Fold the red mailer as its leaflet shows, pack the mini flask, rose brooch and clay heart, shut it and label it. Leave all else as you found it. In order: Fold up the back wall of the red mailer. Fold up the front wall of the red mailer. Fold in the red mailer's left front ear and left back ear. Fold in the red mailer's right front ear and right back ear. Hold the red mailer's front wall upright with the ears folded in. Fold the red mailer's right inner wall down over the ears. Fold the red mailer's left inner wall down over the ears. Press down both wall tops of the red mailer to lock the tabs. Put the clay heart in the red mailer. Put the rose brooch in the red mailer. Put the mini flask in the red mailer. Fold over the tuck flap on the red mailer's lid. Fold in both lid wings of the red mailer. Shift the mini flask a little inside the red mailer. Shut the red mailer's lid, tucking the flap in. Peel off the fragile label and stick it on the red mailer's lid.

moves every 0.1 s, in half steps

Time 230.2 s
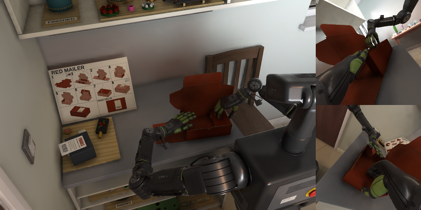C542 R576739490488599498402488484039t515520624i521573626m503575625r488573622l473576609e662714453 L527752478558577527441562449029t555396574i527356597m504346602r483355598l460377585e479717383

R491522496505500476500 Ll500501502
R493526497504500482500m501499500
R496520498501500489500 Lt501501501
Rm501498500 Ll500504504
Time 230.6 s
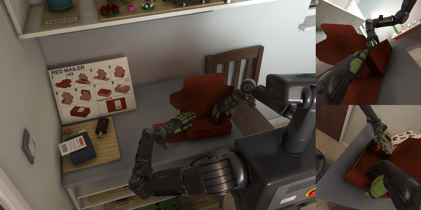C542 R575743490500600499401500484039t515520624i521574626m504574625r488573622l473576609e657713455 L526752478558577528441563449029t555396575i527356597m504346602r483355598l461376584e479717382

Ll500505505
R503500499 Ll499504504
Ri501499499 Lt502502501l499501501
hold
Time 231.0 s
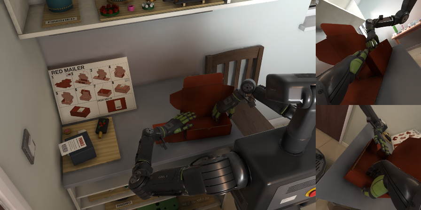C542 R575743490500600499401500484038t515520624i521574625m504574626r488573622l473576609e657713455 L526752478558577528441563449029t554396574i527356597m504346602r483355598l461378586e479717382

Rt500505500i500499500r500495500l500495500
R504500500i500501500m500499500 Lt502501501l499501501
R506500501t500502500 Lt503502501
R507498499t500506498i500496499m500497499r500499500 Ll498501501
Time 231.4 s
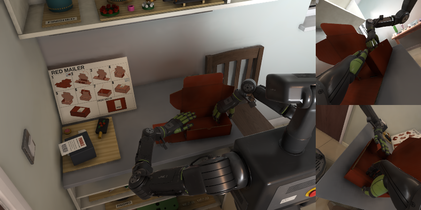C542 R576743490500600499401500484036t515523625i521574625m505574626r488571622l473571609e658713455 L527752478558577527441562449029t554396574i527356597m504346602r483355598l461377585e479717382

R509498500t500506499m500495499l499498500
R508500502t500506499r500498499
R508498502r500497499 Lt502501502
R508498502t500504499i499497500m500496499l500499500 Lt501501502l499502502
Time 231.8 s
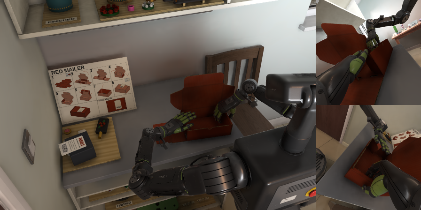C542 R577743490500600499401500484030t515526624i521571625m505572625r488569621l472569609e659713454 L527752478558577527441562449030t555396574i527356597m504346602r483355598l460377584e479717382

R506498501t500505499i499496500 Lt499501502
R507498499t500507499i500496500m500496499l500499500 Lt497500502
Rt500508498i500495499m500495499r500498500l500499500 Lt499501502l500502502
Rt500508498i500494499m500495499l500498500 Lt500501502
